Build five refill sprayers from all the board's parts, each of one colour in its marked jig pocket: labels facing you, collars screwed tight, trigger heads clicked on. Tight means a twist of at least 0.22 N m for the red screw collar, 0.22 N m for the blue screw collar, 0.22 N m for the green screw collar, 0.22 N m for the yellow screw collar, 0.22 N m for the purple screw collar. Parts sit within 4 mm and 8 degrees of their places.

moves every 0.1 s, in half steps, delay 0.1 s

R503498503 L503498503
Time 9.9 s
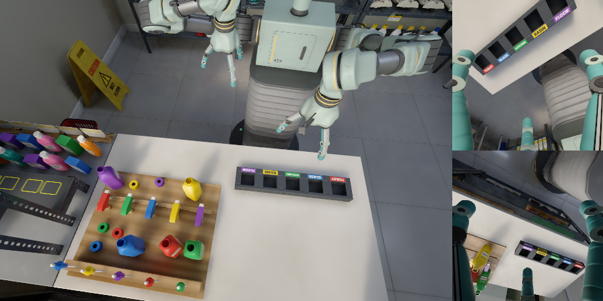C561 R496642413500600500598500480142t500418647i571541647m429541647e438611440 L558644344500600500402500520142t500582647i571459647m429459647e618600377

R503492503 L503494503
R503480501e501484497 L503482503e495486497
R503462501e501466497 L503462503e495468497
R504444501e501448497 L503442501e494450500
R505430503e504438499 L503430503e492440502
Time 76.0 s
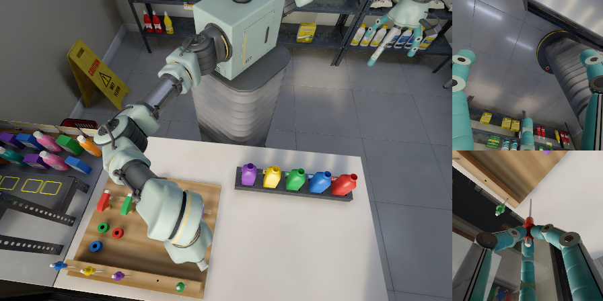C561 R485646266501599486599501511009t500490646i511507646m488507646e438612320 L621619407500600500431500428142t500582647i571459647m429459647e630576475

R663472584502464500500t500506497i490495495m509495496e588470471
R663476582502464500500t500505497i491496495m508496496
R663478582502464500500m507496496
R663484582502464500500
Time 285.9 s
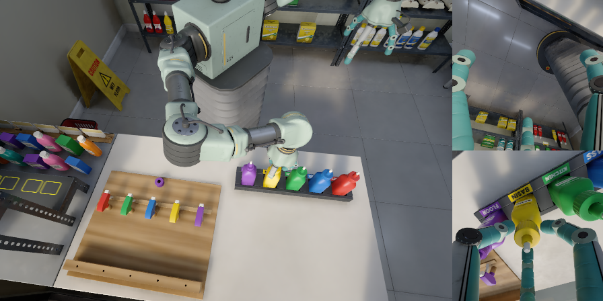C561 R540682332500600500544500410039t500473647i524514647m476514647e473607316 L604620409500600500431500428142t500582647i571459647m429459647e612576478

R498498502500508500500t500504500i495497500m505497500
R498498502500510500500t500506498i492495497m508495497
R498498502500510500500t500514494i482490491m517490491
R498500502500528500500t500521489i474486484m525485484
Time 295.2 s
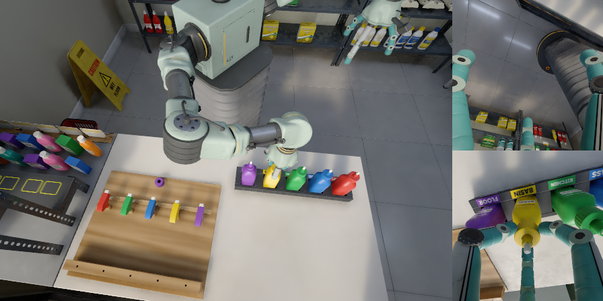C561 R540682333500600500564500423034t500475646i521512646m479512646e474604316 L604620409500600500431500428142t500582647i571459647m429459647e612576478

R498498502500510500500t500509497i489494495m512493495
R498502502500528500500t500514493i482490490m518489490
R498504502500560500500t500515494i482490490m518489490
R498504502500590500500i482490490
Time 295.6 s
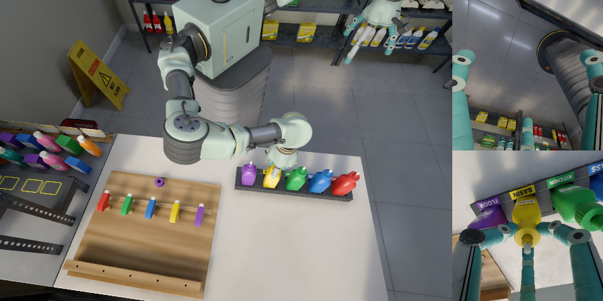C561 R540682333500600500556500417029t500477646i520511646m481512646e474605316 L604620409500600500431500428142t500582647i571459647m429459647e612576478

R498504502500608500500t500514494i481490490m517489490
R498504502500616500500t500516493i479489489m520487489
R498502502500618500500t500518491i477488486m522486486
R498502502500620500500t500519491i476487486m522485486
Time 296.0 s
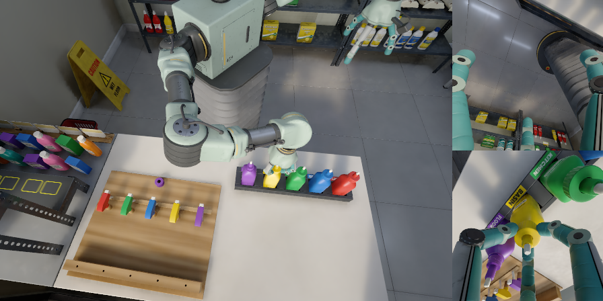C561 R540683333500600500501500400029t500477646i519511645m481512645e474607316 L604620409500600500431500428142t500582647i571459647m429459647e612576477

R498502502500618500500
R498500502498618500500
R498500502500618500500
R498500502500620500500
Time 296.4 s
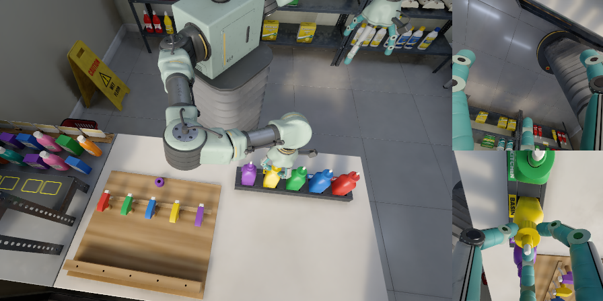C561 R540683333500600500439500421028t500478645i519511645m481511645e473610315 L604620409500600500431500428142t500582647i571459647m429459647e612576477

R498502502500620500500
R498502502498618500500
R498500502498618500500
R498500502500618500500
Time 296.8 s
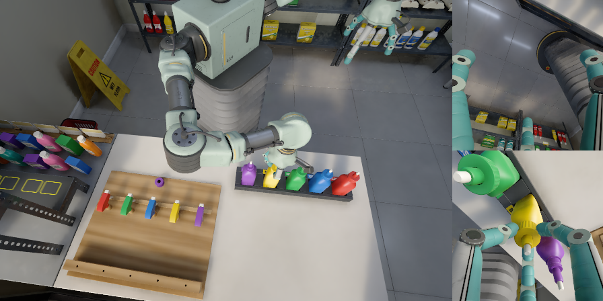C561 R540683333500600500403500475028t500478645i519511645m481511645e473614315 L604620409500600500431500428142t500582647i571459647m429459647e612576477

R500502502500618500500
R500502502500618500500
R498500502500618500500
R498500502500618500500
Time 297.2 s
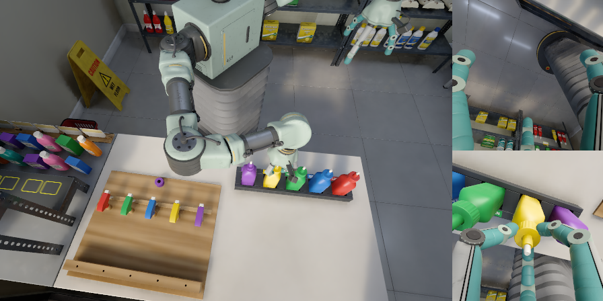C561 R540683333500600500408500540028t500478645i519511645m481511645e472618315 L604620409500600500431500428142t500582647i571459647m429459647e612576477

R498500502500618500500
R498502502500618500500
R498502502500618500500
R498500502500618500500i476488486m522484486
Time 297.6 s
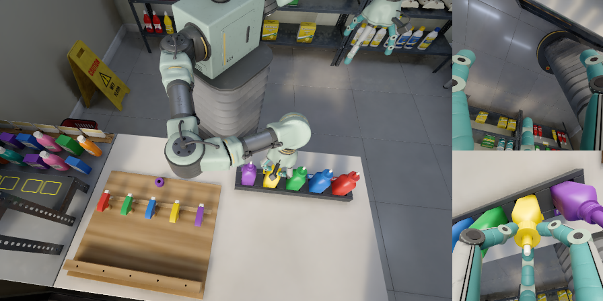C561 R540683333500600500452500588028t500477645i519511645m481511645e472622315 L604620409500600500431500428142t500582647i571459647m429459647e612576477

R498502502500618500500
R500502502500618500500
R500500502500618500500
R500500502500618500500
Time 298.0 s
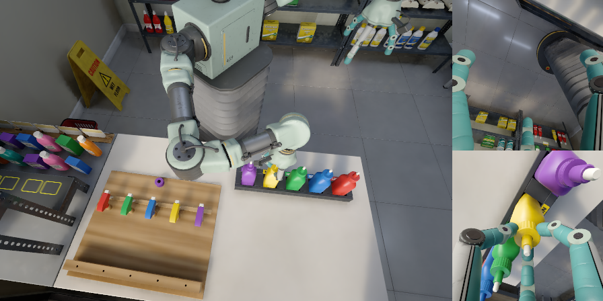C561 R540683333500600500517500599028t500477645i519511645m481511645e472626315 L604620409500600500431500428142t500582647i571459647m429459647e612576477

R498502502500618500500
R498502502500618500500
R498502502500618500500
R498502502500618500500
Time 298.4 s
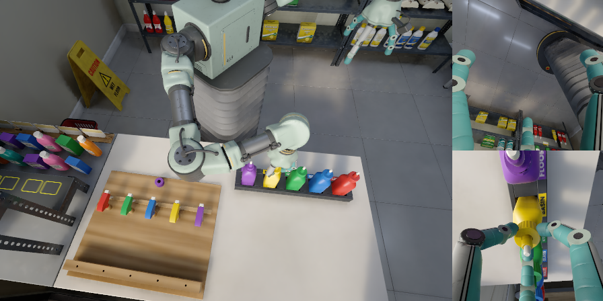C561 R540683333500600500574500567028t500477645i519511645m481511645e472631315 L604620409500600500431500428142t500582647i571459647m429459647e612576477

R500502502500618500500
R500502502500612500500
R500502502500580500500
R498502502500546500500
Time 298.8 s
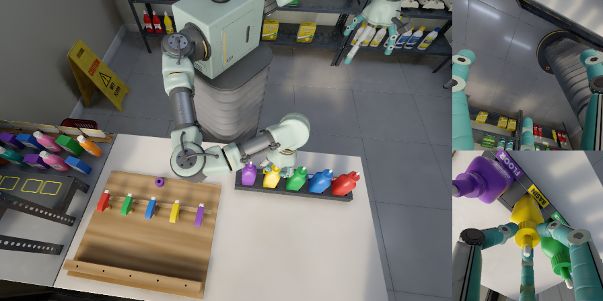C561 R540683333500600500600500509028t500477645i519511645m481511645e473636316 L604620409500600500431500428142t500582647i571459647m429459647e612576477

hold
hold
hold
hold
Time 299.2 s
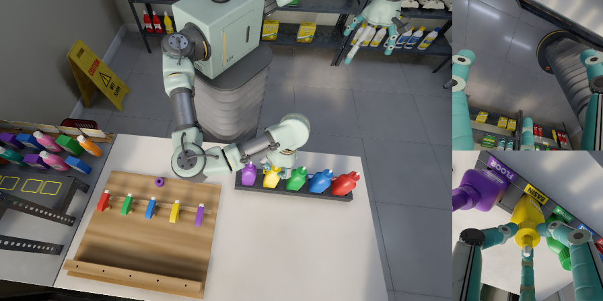C561 R540683333500600500600500496028t500477645i519511645m481511645e473637316 L604620409500600500431500428142t500582647i571459647m429459647e612576477

R498498502500500500500
Ri477488487
hold
hold
R498498502500500500500
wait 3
R500500502500496500500t500514494i484491492m516489491
R500502502500492500500t500504498i495497498m505497498
R500502502500480500500t500499500i501500500m499500500
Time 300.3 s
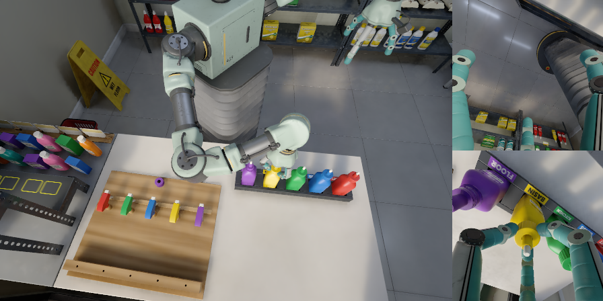C561 R540683333500600500600500496029t500477645i519511645m481511645e473637316 L604620409500600500431500428142t500582647i571459647m429459647e612576477

R498502500500464500500t500498500i502501500m498501500
R498500500500430500500t500497500i503502500m498502500
R498500500500394500500i502501500
R498496502500368500500
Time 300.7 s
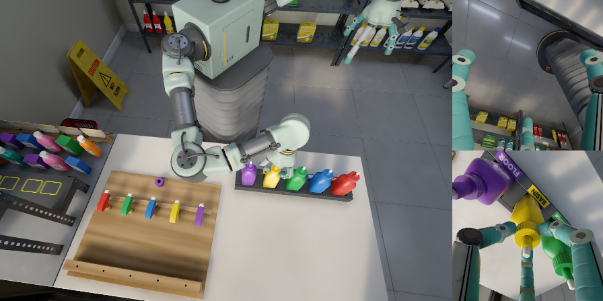C561 R540684332500600500596500529036t500473646i522513645m478512646e473635316 L604620409500600500431500428142t500582647i571459647m429459647e612576477

R498496502500356500500
R498494502500354500500i502501500m498501500
R498496502502352500500t500499500
R498496502502352500500i502501501
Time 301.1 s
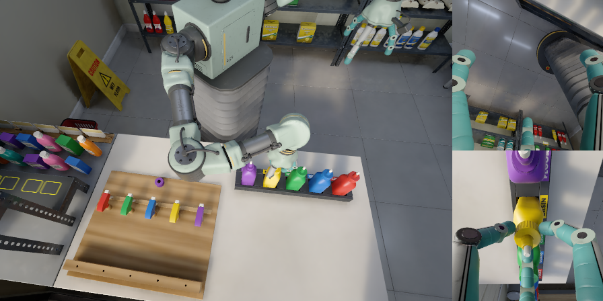C561 R540683333500600500554501584037t500473646i523513645m477513646e472630315 L604620409500600500431500428142t500582647i571459647m429459647e612576478

R498496502502352500500t500499501m499501501
R500496502500354500500t500499501i501500501m499501501
R498496502500354498500t500499501
R498496502500354500500i501500500
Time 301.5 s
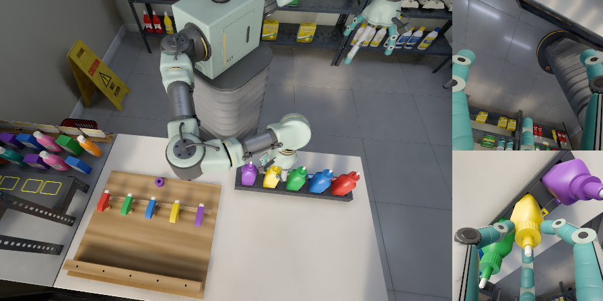C561 R540683332500600500474500597041t500472646i524514646m475514647e472624315 L604620409500600500431500428142t500582647i571459647m429459647e612576478

R498496502500352500500
R498496502500352500500
R498496502500352500500
R498496502502352500500
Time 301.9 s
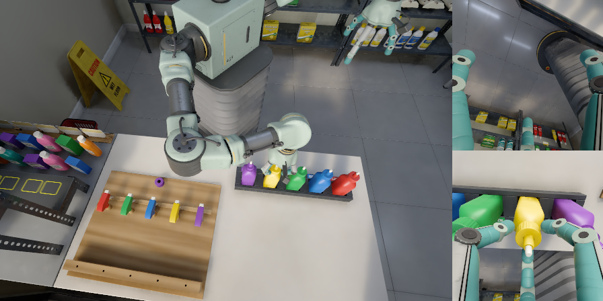C561 R540683332500600500411500546042t500471647i525514646m475514647e472618315 L604620409500600500431500428142t500582647i571459647m429459647e612576478

R500496502500352500500
R500496502500352500500
R498496502500352500500
R498496502500354500500
